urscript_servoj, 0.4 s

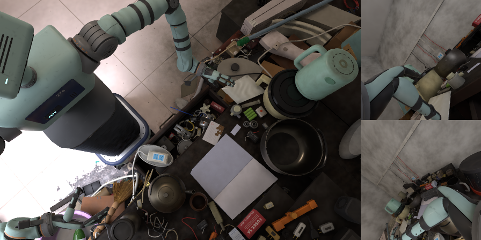R joints 35 64 -11 129 -98 45 -104, 424 -105 394, -16 98 -9, 97 14 -21, 81, tips 13 -10 103, 18 89 104, 3 90 105. L joints 2 84 -53 99 96 77 -46, 408 553 65, 76 25 -60, -55 -25 -80, 81, tips 13 10 103, 18 -89 104, 3 -90 105. Torso joints 255. Camera 543 139 1135, -15 14 -98, 70 71 0
servoj([0.6121, 1.1208, -0.1946, 2.2498, -1.7142, 0.7792, -1.8090]) # right
rq_move(0) # right
set_thumb([0.013, -0.010, 0.103]) # right
set_index([0.018, 0.089, 0.104]) # right
set_middle([0.003, 0.090, 0.105]) # right
servoj([0.0341, 1.4617, -0.9183, 1.7250, 1.6726, 1.3467, -0.8090]) # left
rq_move(0) # left
set_thumb([0.013, 0.010, 0.103]) # left
set_index([0.018, -0.089, 0.104]) # left
set_middle([0.003, -0.090, 0.105]) # left
set_torso([0.255])

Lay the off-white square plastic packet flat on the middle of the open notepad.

servoj([0.6152, 1.1221, -0.1931, 2.2503, -1.7141, 0.7808, -1.8062]) # right
servoj([0.0181, 1.4762, -0.9525, 1.7359, 1.7027, 1.3591, -0.8475]) # left
set_middle([0.003, -0.089, 0.105]) # left
set_torso([0.254])
